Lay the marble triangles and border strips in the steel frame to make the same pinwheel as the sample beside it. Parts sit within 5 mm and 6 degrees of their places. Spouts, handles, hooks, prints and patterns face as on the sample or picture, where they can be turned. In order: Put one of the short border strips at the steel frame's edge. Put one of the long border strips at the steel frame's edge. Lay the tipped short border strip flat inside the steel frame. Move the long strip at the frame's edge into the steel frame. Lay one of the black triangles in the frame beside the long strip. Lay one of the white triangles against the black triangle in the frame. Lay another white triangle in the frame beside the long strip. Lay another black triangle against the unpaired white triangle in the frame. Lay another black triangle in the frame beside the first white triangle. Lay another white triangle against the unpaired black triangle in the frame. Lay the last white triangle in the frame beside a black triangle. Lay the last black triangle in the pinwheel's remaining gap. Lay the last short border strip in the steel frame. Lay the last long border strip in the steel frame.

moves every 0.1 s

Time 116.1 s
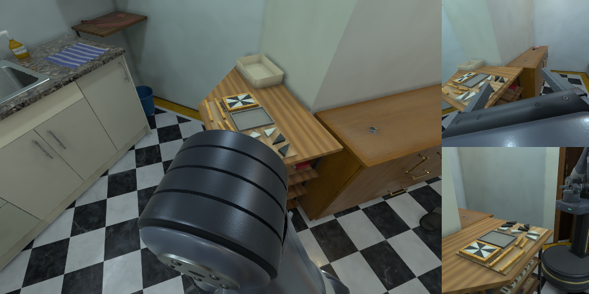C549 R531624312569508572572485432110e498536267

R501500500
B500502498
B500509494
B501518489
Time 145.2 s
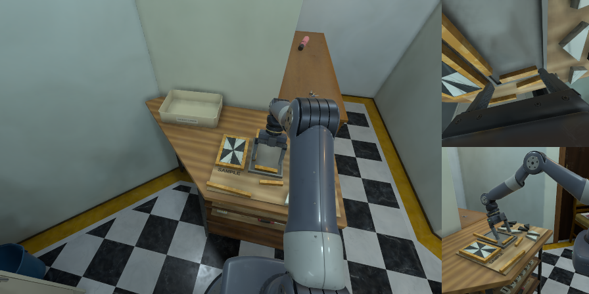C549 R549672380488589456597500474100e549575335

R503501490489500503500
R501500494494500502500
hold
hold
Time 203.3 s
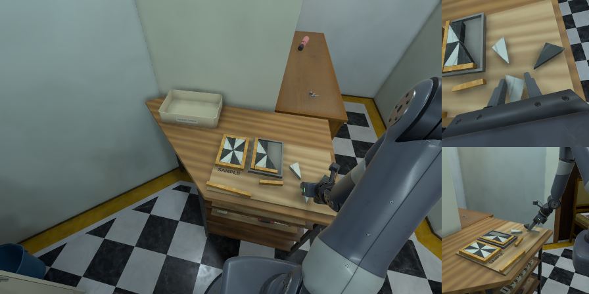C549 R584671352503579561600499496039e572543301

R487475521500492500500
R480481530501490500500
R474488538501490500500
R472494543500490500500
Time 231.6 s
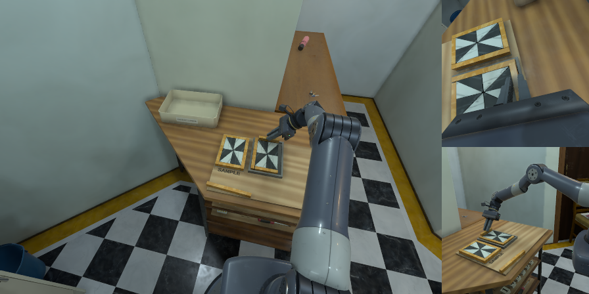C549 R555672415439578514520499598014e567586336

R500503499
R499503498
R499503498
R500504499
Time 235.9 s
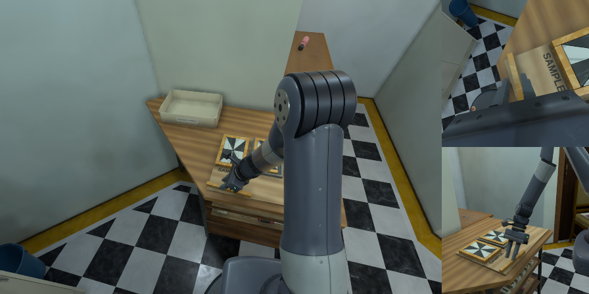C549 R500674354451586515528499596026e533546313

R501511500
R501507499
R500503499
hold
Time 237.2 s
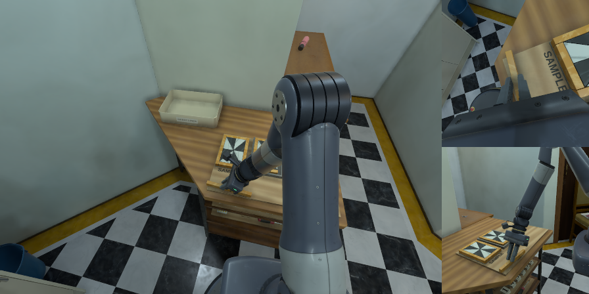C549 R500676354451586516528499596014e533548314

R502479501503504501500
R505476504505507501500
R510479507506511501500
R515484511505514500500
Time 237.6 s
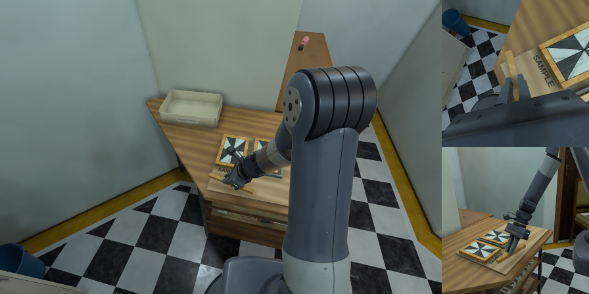C549 R503667356452583528540493591014e534542307

R520489514505516500500
R524493516504517500500
R528495518504518499500
R531496520504519499500
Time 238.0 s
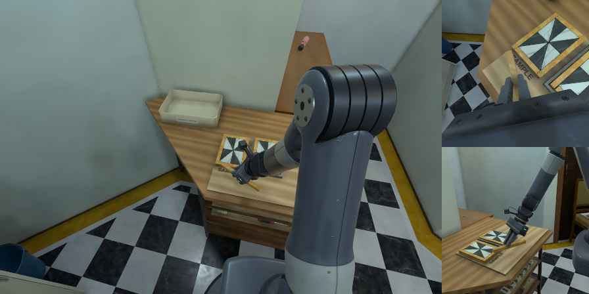C549 R513665364462581544562487577014e537540304

R533496521504519499500
R534497521503519498500
R533497520502519498500
R533498520502518498500
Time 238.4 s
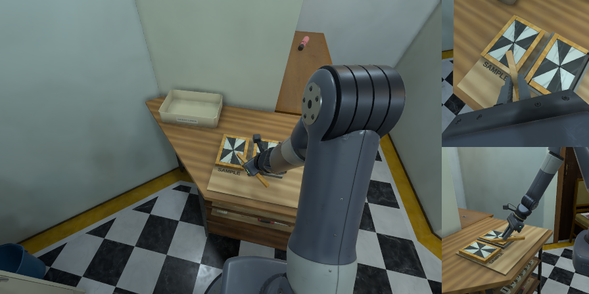C549 R528664374478580556581483556014e540540305

R533498520502518498500
R533499520501518498500
R533499519500517499500
R533500519500517500500
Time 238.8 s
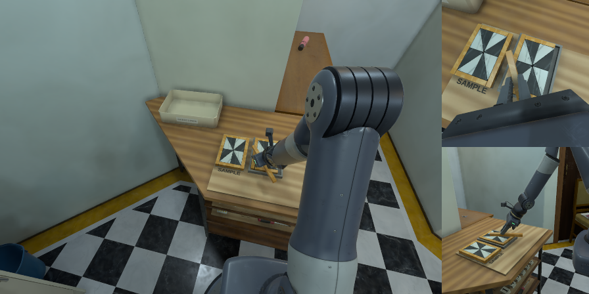C549 R542664382495579561593481533014e543542308

R532501519499517502500
R531501519499516503500
R533501519499516503500
R533501519499516503500
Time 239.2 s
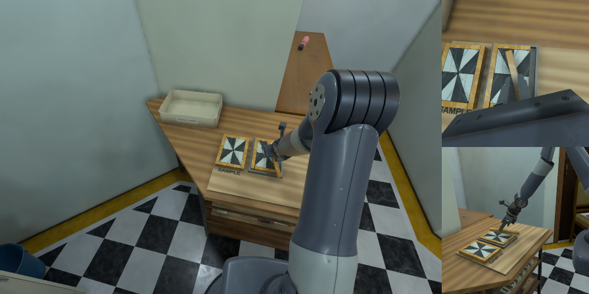C549 R556665391506580559598485509014e547545312

R530502517499516503500
R526503514499515504500
R521503511498514505500
R515504508498512506500
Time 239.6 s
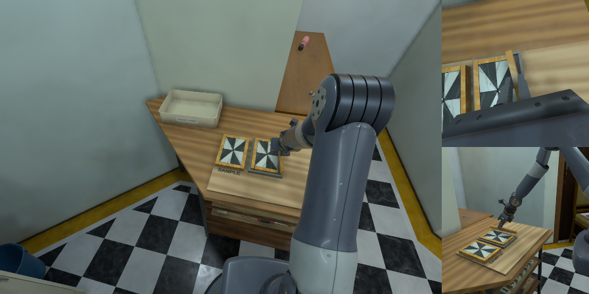C549 R566667397513583555599492488014e550549316

R509504505497509507500
R505504503498507507500
R502502501499504504500
hold
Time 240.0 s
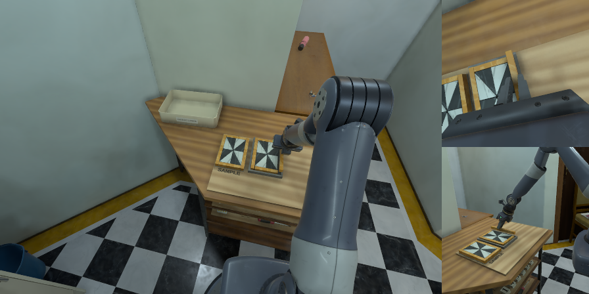C549 R568669398512585551598499479014e552552318

hold
R500503498
R500507498
R500507498
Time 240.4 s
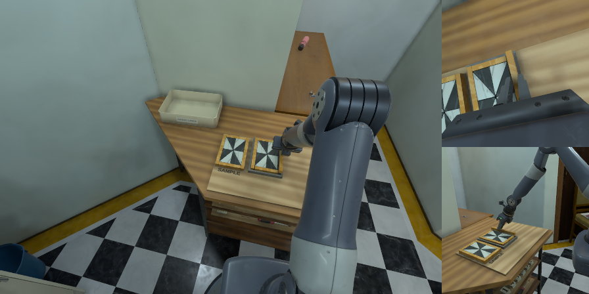C549 R568671398512585551598499479014e552552319

R500505499
R498503499
R497502499
R498503499
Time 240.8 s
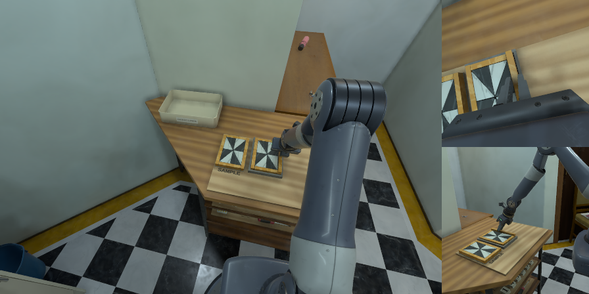C549 R567673398512585551598499479014e552554320

R500504499
R500503499
R500501499500500500510
R500500499499500500505
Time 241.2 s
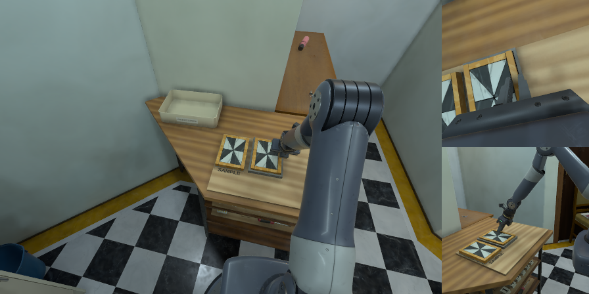C549 R567674398511585551598499480014e552555321

hold
hold
hold
hold
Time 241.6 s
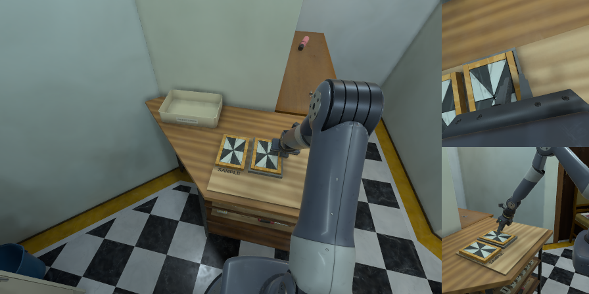C549 R567675398512585551598499480019e552555321

hold
hold
R500493499
R500484499501500500514
R499474495
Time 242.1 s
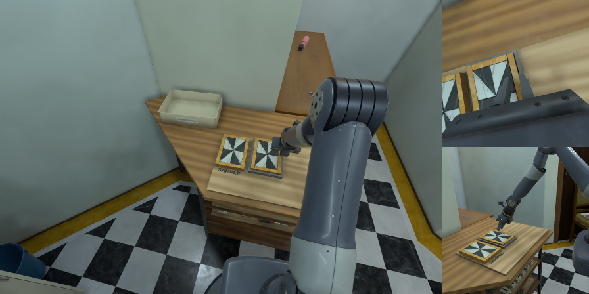C549 R567670398512585551598499480026e552553319

R498467490501500500525
R497463481501500499500
R495464473502500499521
R494467466
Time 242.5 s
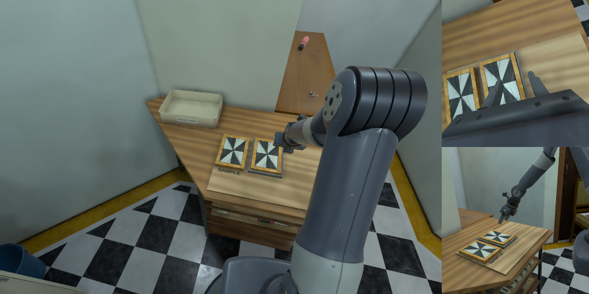C549 R566657391512584553598499479055e549542307

R493470462502499500500
R493473460502499499500
R493476460502500499500
R493480463
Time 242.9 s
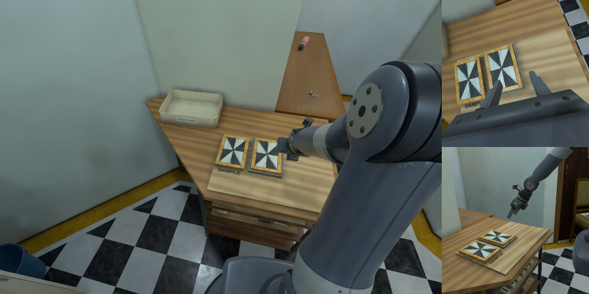C549 R562644372513582556598498480060e546531289

R494484466501500500500
R496492475502500500500
R497499485
R498502493500499500500
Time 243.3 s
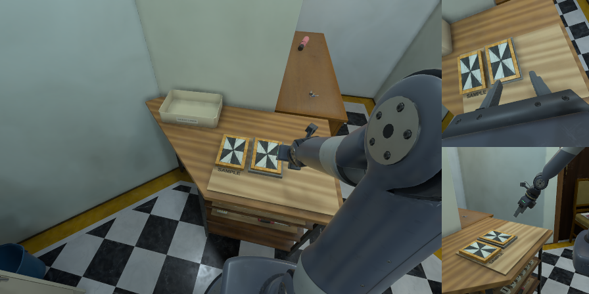C549 R560641363513581557598499480060e545527278

hold
R501500500500500500500
hold
hold
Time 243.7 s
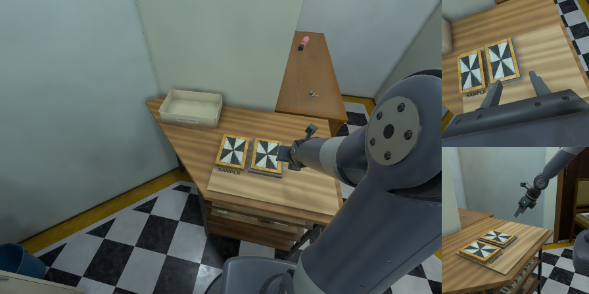C549 R560641363513581557598498481060e545527277

hold
hold
hold
hold
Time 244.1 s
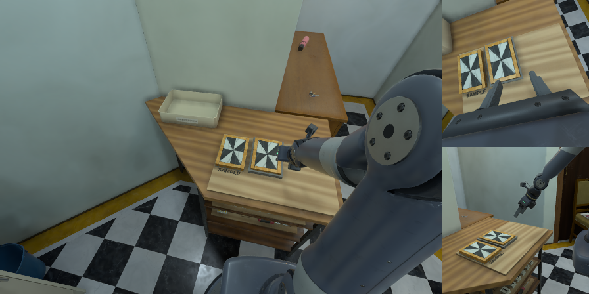C549 R560641363513581557598498481060e545527277

hold
hold
hold
hold
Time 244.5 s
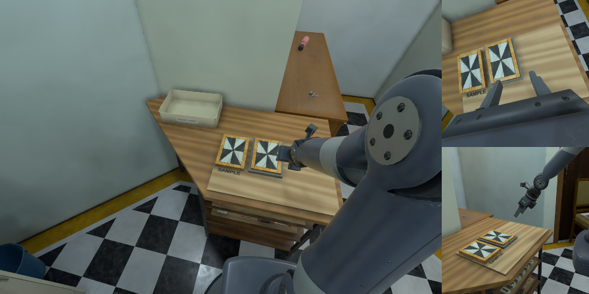C549 R560641363513581557598498481060e545527277

done
